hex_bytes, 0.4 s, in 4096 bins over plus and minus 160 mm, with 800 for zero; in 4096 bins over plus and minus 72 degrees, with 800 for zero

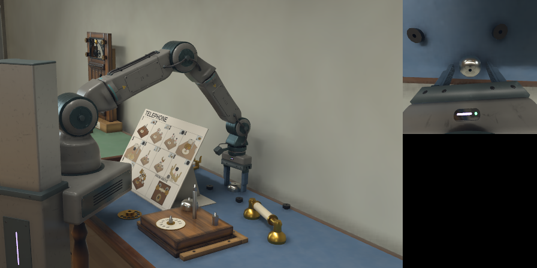R 136 588 1703, -1 100 0, -66 -1 75, 76. Base. Camera 606, 0 23 97, 100 -2 0

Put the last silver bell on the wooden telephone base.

7FF80D8248008008004E2800800800
